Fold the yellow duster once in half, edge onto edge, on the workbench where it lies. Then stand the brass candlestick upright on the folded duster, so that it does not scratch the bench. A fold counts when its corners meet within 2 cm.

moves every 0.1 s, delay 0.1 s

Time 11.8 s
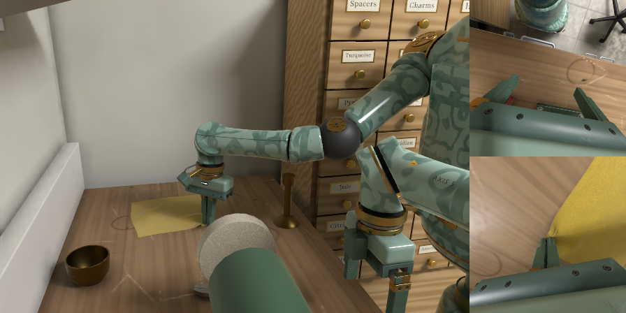C519 R483621472495600499411496545002e554557451 L551601377499600500521500402110e585539314

hold
hold
hold
R494495504502501505500
R488487508505503509500
R484481511506506512500
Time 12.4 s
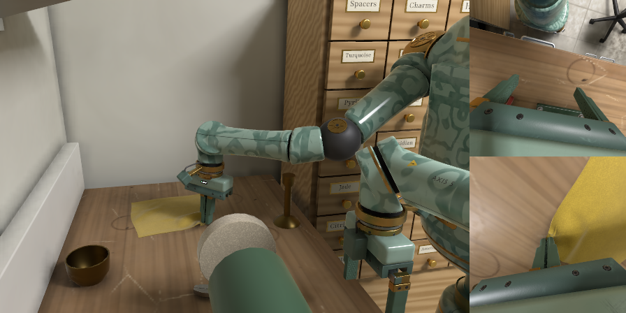C519 R481618474489599502412489547002e555558450 L551601378499600500521500402110e585539314

R482480513506509512500
R481483515504511512500e502505503
R480486518503512512500
R480490520502514512500
R481492520501515511500
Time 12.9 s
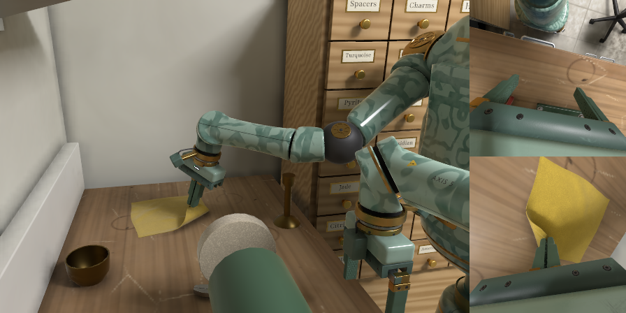C519 R470610483469594515431466564002e555559451 L551601378499600500521500402110e585539314

R482495520500515510500
R482496522499516509500
R484498524497516508500
R486499525496515508500
R487500526496515507500
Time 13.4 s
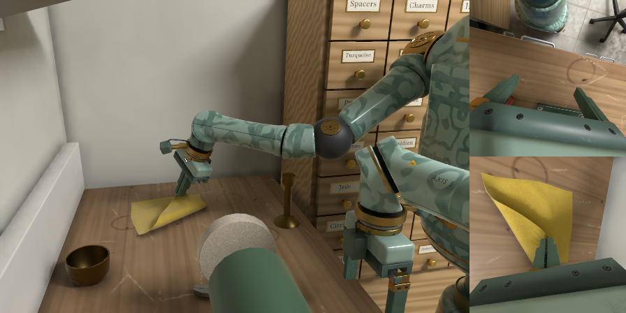C519 R461609495460589522457461581002e551559459 L551601378499600500521500402110e585539314

R489502525495514506500
R490503526494514505500
R491503527494514505500
R493503527494514504500
R495503526493513504500
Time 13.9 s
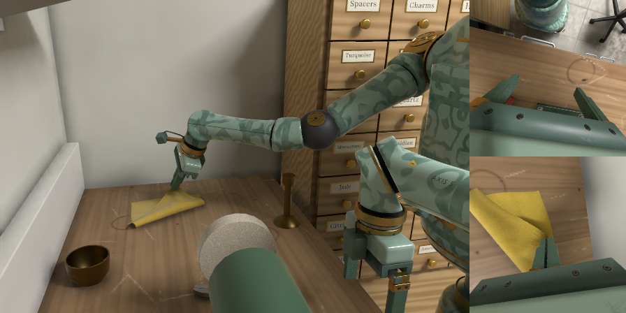C519 R457611508459588523480466592002e546556470 L551601378499600500521500402110e585539314

R498503524493511503500
R501503520494509502500
R501501512496505502500
hold
R501499501500500500500
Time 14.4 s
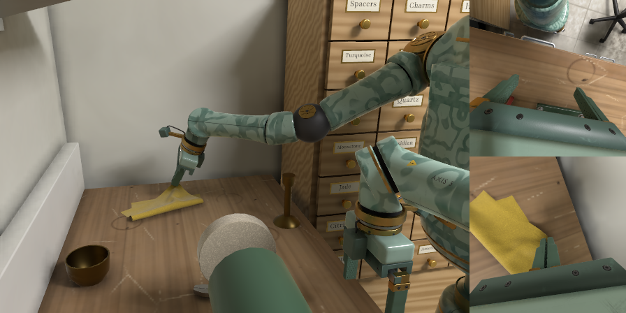C519 R456612516458588521494474596002e545555476 L551601378499600500521500402110e585539314

hold
hold
hold
R507498499497505501500
R515496499493509502500
R521496498490511503500
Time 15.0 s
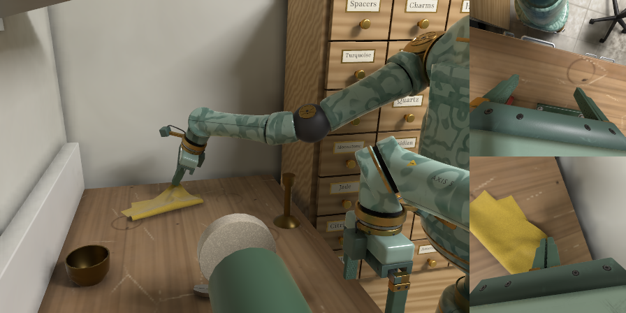C519 R458612516459589520498477597002e546556472 L551601378499600500521500402110e585539314

R523498497490512504500
R524501495490512505500
R523503494491512505500
R517506497493509504500
R511509501496505502500
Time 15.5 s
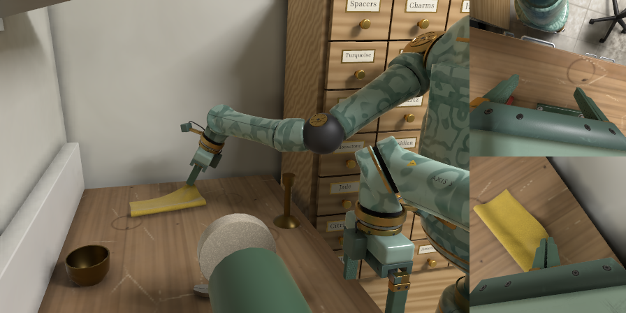C519 R470612514454588514521496598002e551559460 L551601377499600500521500402110e585539314

R506511505498502501500e505509503
R503511505499501501500
R502511505
R502509504
R501505503
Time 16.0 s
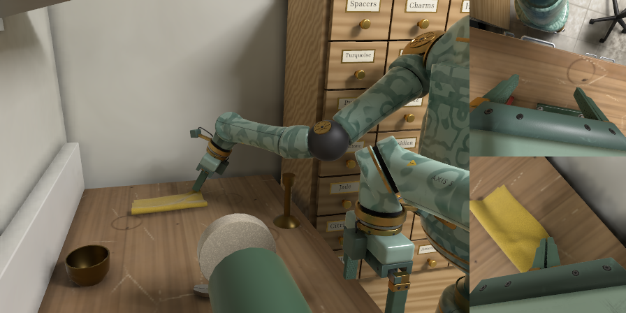C519 R472618516453587513523498597002e552562462 L551601378499600500521500402110e585539314

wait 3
R501500500
hold
R500500498
R499499495
R498499493
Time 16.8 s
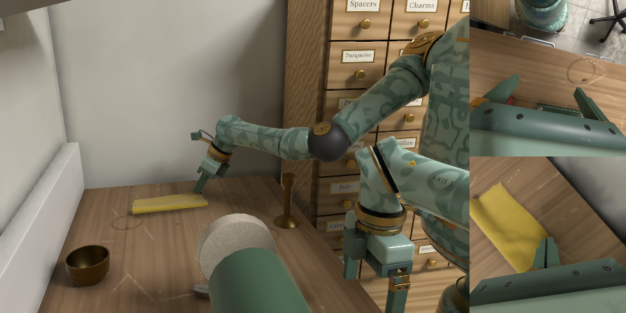C519 R472618516453587513523498597002e552562462 L551601378499600500521500402110e585539314

R499499493
hold
R500500498
hold
hold
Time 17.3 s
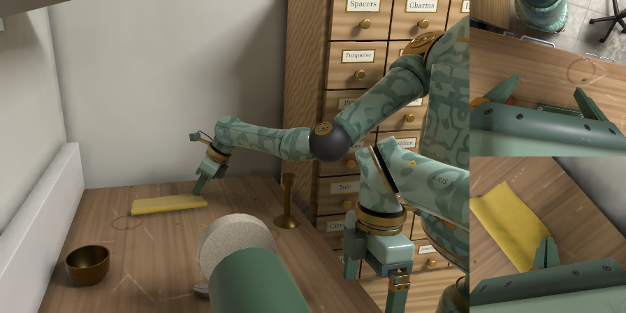C519 R471618514453587513523498597002e553562461 L551601378499600500521500402110e585539314

R500498500500500500509
R500495500500501500517
R501493500
R501490500500500500510
R502482500502497499500
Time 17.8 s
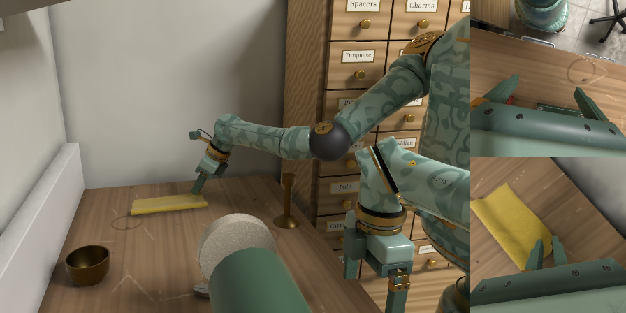C519 R471616513453587513524498597029e552561460 L551601378499600500521500402110e585539314

R504474499504494497505
R507473498506491496500
R507477496508490495500
R507484497507491495500
R505489498505493496500
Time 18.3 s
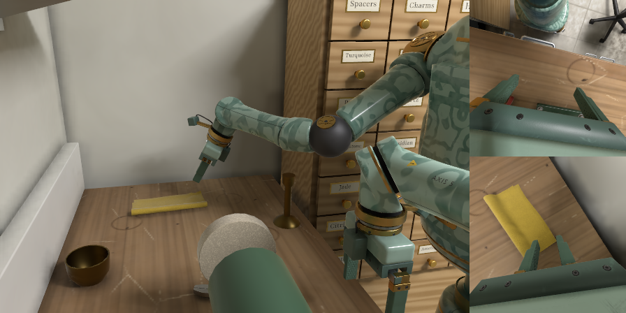C519 R474604512457589516509486599034e552557456 L551601377499600500521500402110e585539314

hold
R501498500501499500503
R500499500500500500500
hold
hold
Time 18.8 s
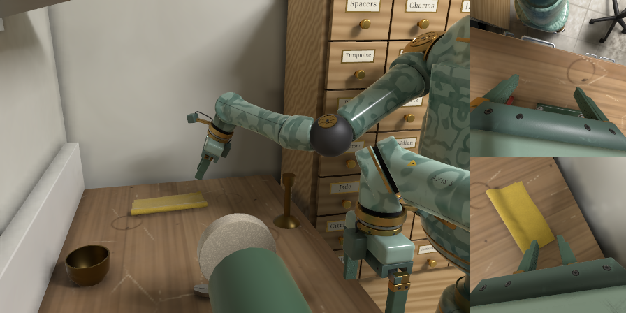C519 R474603512458589517505484599037e552557455 L551601378499600500521500402110e585539314

hold
R503498499502497499500
R507495497505493497503
R510492494508490495500
R512490493510488494503
R513490492510486493500
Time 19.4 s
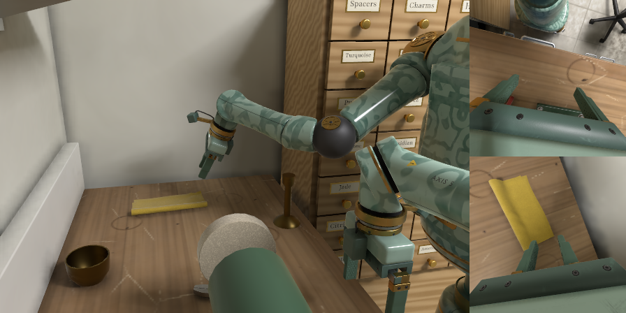C519 R479599509462590521488473595043e554557452 L551601377499600500521500402110e585539314

R514490492510485493500e510506491
R514490492511486493500
R514490493511486493505e512510493
R514491492511486493500e513515498
R514491492511486493500e514519502
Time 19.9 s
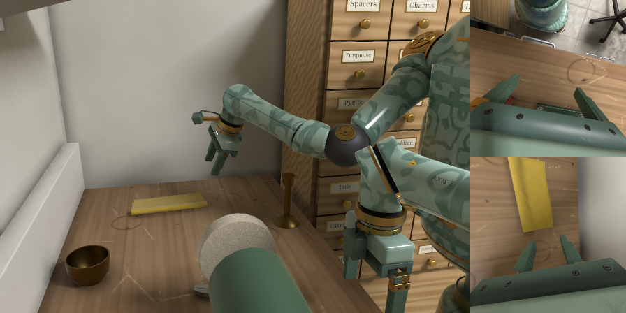C519 R485595505466590528463460583048e560562448 L551601377499600500521500402110e585539314

R514491492510485493500e515520504
R515491492510485493504e514520506
R515491492511486493500e515520508
R515492491511486493500e515519509
R515492491510486493500e514518511
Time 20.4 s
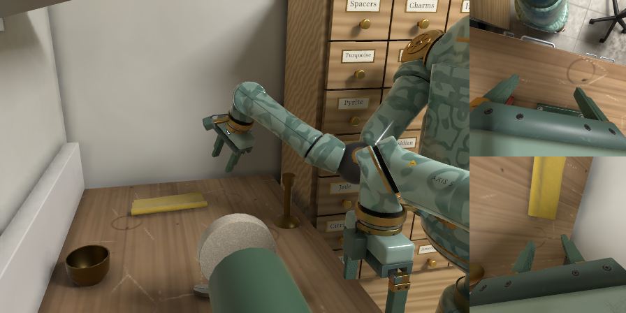C519 R493590500469587538435451558052e568572451 L551601377499600500521500402110e585539314

R515493492510486493504e514518512
R515493491510486493500e514517513
R515493491510486493500e513516513
R516493491511486493500e513513509
R516494491511486493503e514512507
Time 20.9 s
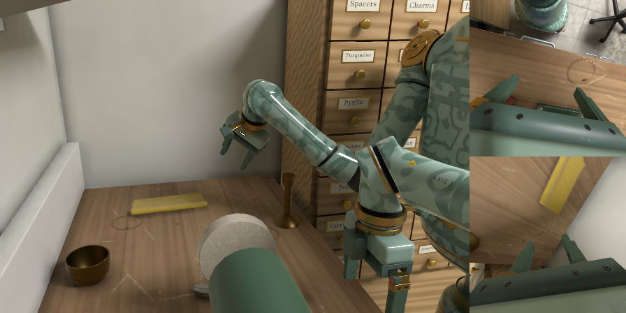C519 R501586495469583547417452529059e575581457 L551601378499600500521500402110e585539314

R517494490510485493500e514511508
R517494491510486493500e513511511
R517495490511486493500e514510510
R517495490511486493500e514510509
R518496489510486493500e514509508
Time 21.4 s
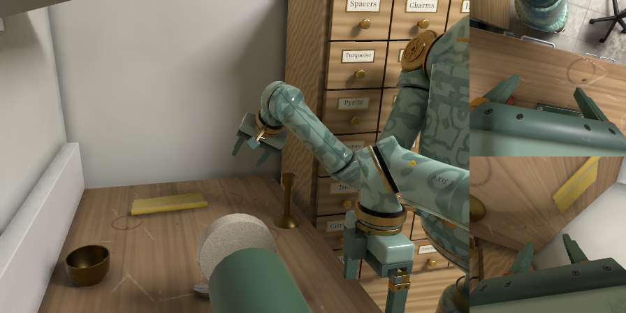C519 R509583490466578553409460500059e583587462 L551601378499600500521500402110e585539314

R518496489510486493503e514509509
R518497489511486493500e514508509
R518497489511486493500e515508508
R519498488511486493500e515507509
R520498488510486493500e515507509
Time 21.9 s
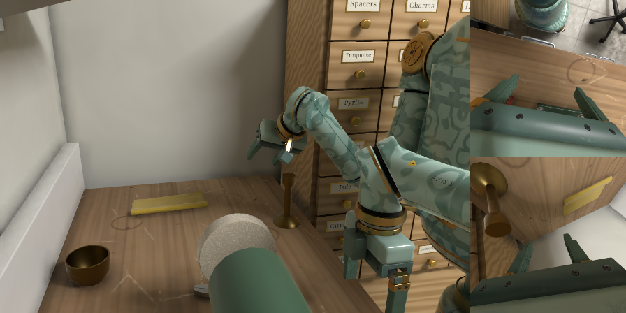C519 R520582483460571558409476466062e591591467 L551601377499600500521500402110e585539314

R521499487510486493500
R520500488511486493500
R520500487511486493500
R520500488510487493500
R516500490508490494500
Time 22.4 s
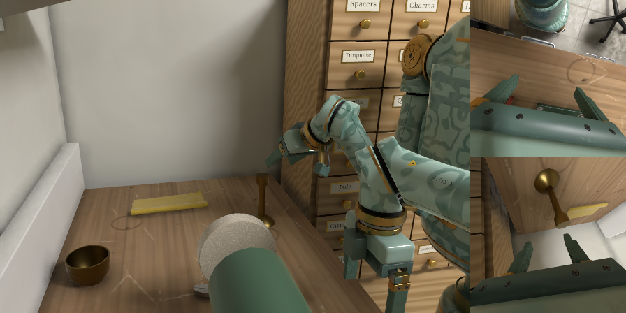C519 R531581476453565560419496441062e600595471 L551601378499600500521500402110e585539314

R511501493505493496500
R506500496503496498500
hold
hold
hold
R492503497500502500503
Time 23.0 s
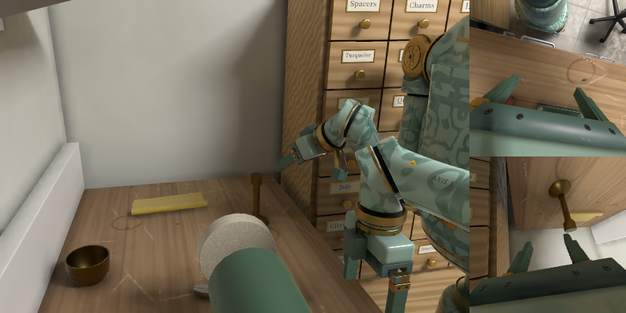C519 R533582475452564560422500437062e603595471 L551601378499600500521500402110e585539314

R482506494500505500504
R473509492499507500500
R469512492499508500500
R471516497500507500500
R475518504500505500493
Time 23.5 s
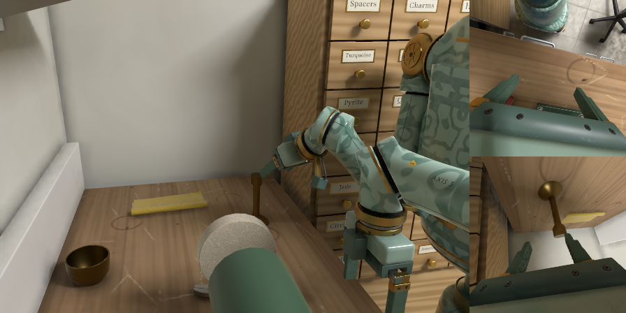C519 R520587472460564565415500447066e593592466 L551601377499600500521500402110e585539314

R482520511
R487520514499500500490
R491517514e497503521
R494513511e497502518
R497508506
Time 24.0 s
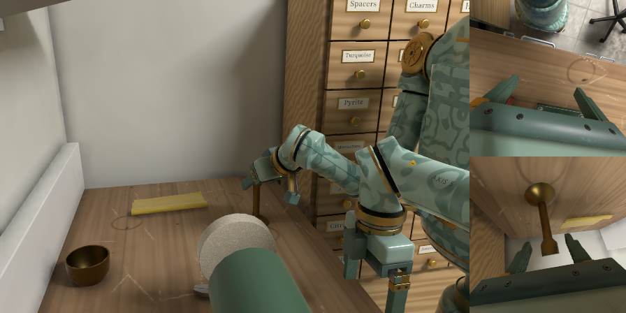C519 R513597478461565566414500449056e590593475 L551601378499600500521500402110e585539314

R499503502
hold
R500499501500500501460
R500499501500500501460
R501500500500500500469
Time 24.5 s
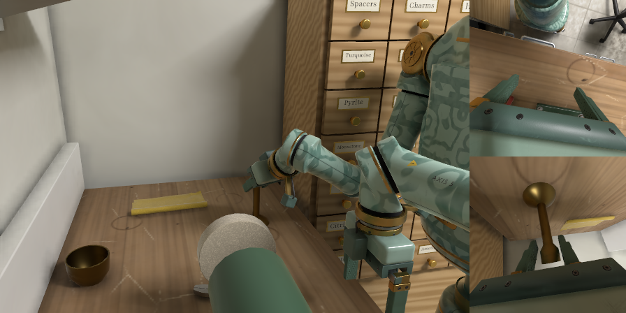C519 R512598478460565565414500448031e590593476 L551601377499600500521500402110e585539314

R501500500
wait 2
R500493500
R499486501
R495478503
R492475504
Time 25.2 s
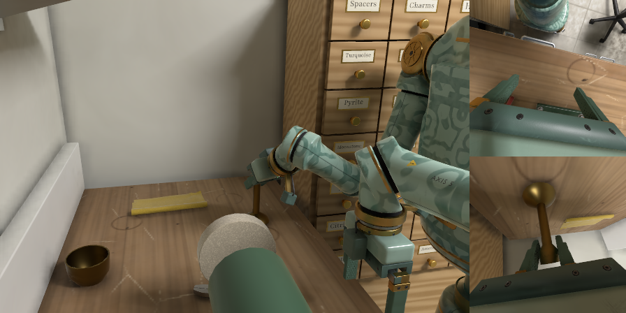C519 R511593479461565565414500448031e588592474 L551601378499600500521500402110e585539314

R491478504
R492486504
R495493502
hold
hold
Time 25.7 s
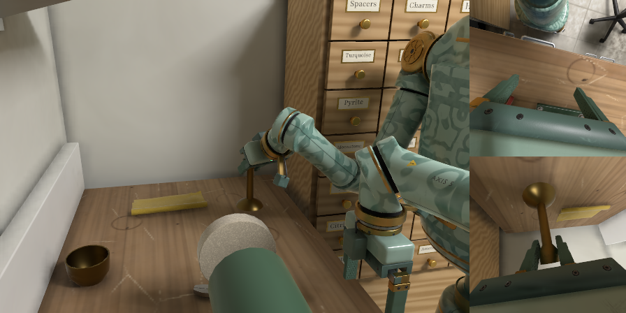C519 R508587480461565565414500448031e583590472 L551601378499600500521500402110e585539314

hold
R499499501
R493499504500501500500
R482500510500502500500e488494500
R469501517499503501500e482490498
R458501525499503501500e475486497
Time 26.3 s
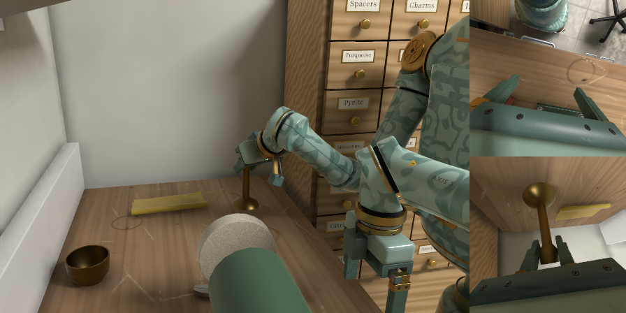C519 R503587483462565566413500450031e579588472 L551601377499600500521500402110e585539314

R450500532e470483497
R445500536e468479496
R445500536500497501500e468476496
R447501533500494501500e470474496
R452502527500492500500e473474497
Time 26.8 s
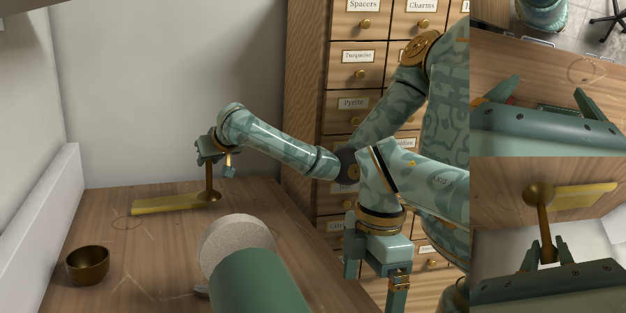C519 R473589503462565566413499450032e562576470 L551601378499600500521500402110e585539314

R458502519501491500500e477476497
R466501511501490500500e482480497
R475501505501491500500e487485497
R485499502e492490499
Re497496499
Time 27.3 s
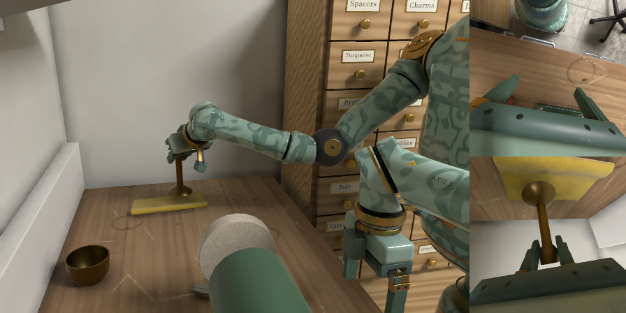C519 R457591509454565561421500439031e553566470 L551601378499600500521500402110e585539314

R499498499500499501500
hold
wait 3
R501498500
hold
hold
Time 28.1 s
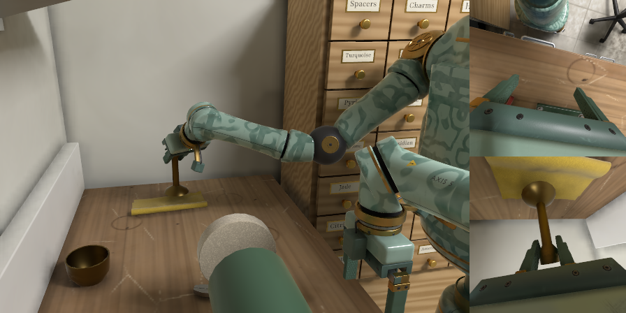C519 R456590509453564560421500438031e553567470 L551601378499600500521500402110e585539314

R501498500
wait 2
R501499499
R502501498
R502503498
R502503498
R502504498
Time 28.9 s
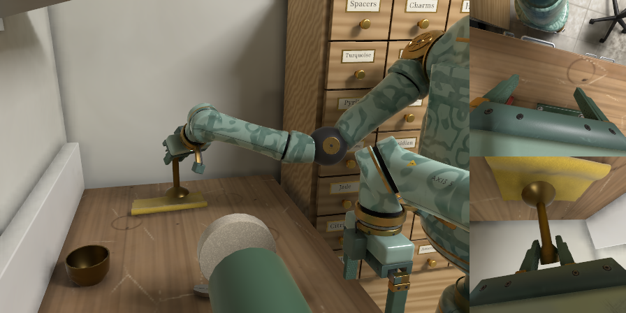C519 R457592508453564560421500438031e554567469 L551601378499600500521500402110e585539314

R503504497
R502504497
R501504499
R501504500
R501503500
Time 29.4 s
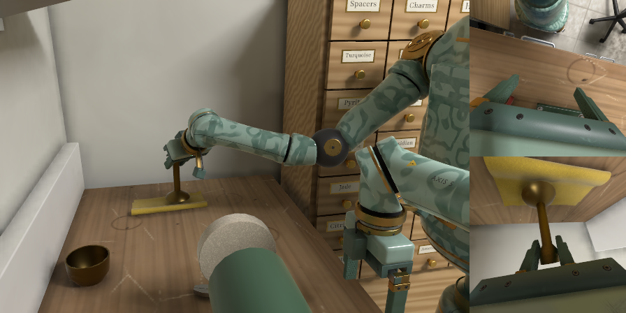C519 R457595507453564560421500438031e555568469 L551601378499600500521500402110e585539314

R501502500
R501502500
R501502500
R501502500
R501502500
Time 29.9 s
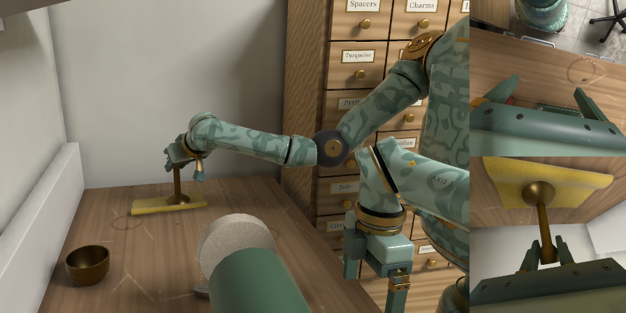C519 R457596507453564560421500438031e555569470 L551601378499600500521500402110e585539314

R500502500
R500502500
R501502499
R501499500
hold
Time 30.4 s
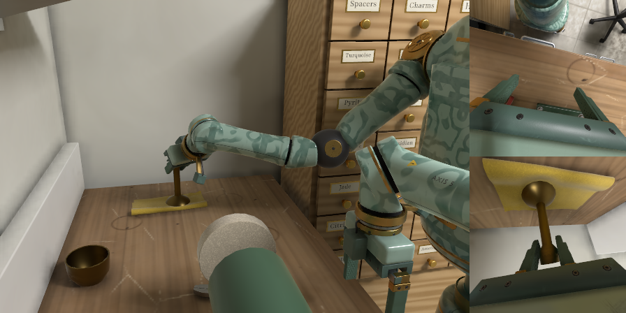C519 R458597507453564560421500438032e555569470 L551601377499600500521500402110e585539314

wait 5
R501500500
hold
hold
hold
R500500500500500499526
hold
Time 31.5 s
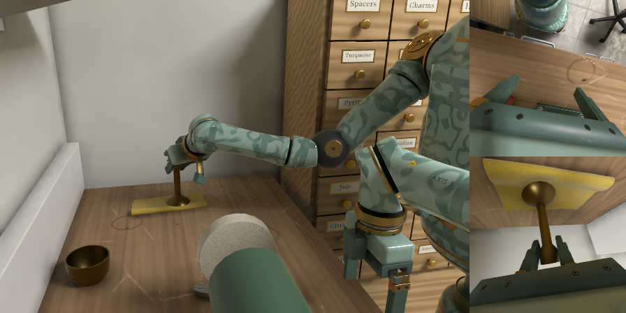C519 R458597507453564560421500438032e555569470 L551601377499600500521500402110e585539314

hold
hold
R503497497
R507491492
R512483486500500500504
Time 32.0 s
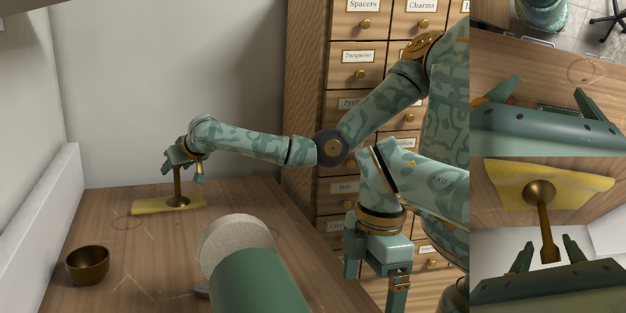C519 R459596506453565560421500438058e556569468 L551601378499600500521500402110e585539314

R516474481
R518468479
R517464480
R513467485
R509474490e500497494
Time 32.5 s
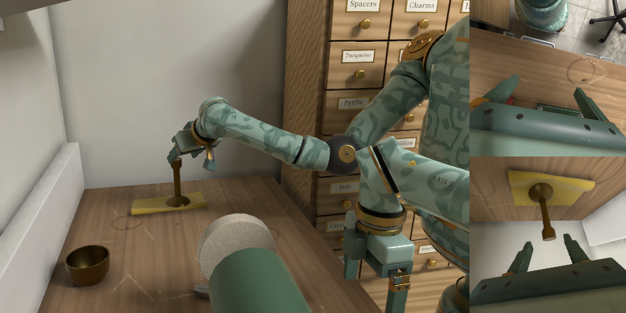C519 R466580496453565560422500438062e560569457 L551601377499600500521500402110e585539314

R505484495e499500502
hold
hold
hold
hold
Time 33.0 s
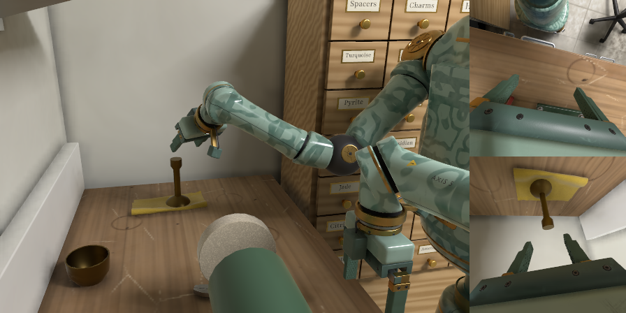C519 R467577494453564560421500438062e560569457 L551601378499600500521500402110e585539314

hold
hold
hold
hold
hold
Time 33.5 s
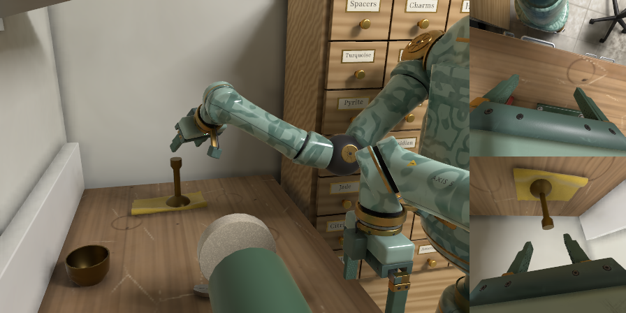C519 R467577494453564560421500438062e560569457 L551601377499600500521500402110e585539314

hold
hold
hold
hold
hold
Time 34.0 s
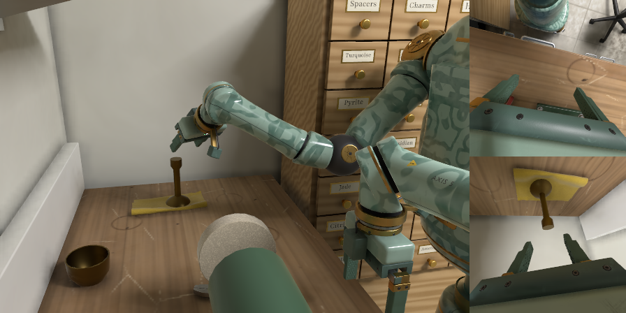C519 R467577494453564560421500438062e560569457 L551601377499600500521500402110e585539314

done
